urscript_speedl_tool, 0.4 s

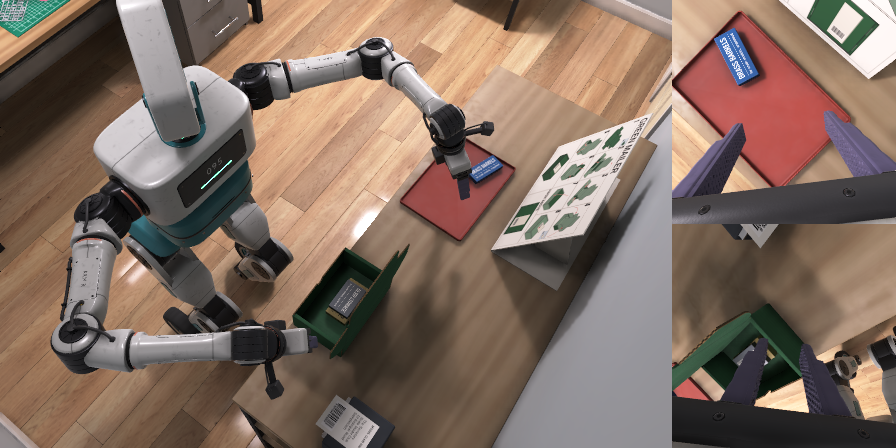R -48 1208 367, 32 90 29, -94 34 -2, 40. L 335 1214 806, 29 95 8, 25 0 -97, 98. Base. Camera 1348, 2 88 48, 100 -2 0

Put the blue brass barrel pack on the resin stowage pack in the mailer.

speedl(in_tool([0.000, 0.000, 0.000, 0.00, 0.00, 0.00]), a=5) # right
rq_move(175) # right
speedl(in_tool([0.175, -0.107, 0.134, 0.15, 0.00, -0.47]), a=5) # left
rq_move(60) # left
set_base([0.000, 0.000, 0.000])
